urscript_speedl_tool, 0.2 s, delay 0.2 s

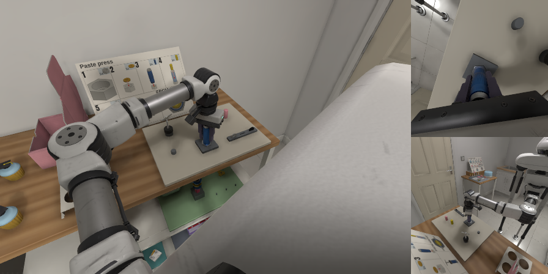R 4 485 524, 0 100 1, -92 0 39, 29. Camera 1410, 0 68 73, 100 0 0

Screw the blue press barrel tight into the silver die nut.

speedl(in_tool([0.000, 0.000, 0.000, 0.00, 0.00, 0.00]), a=5)
rq_move(255)
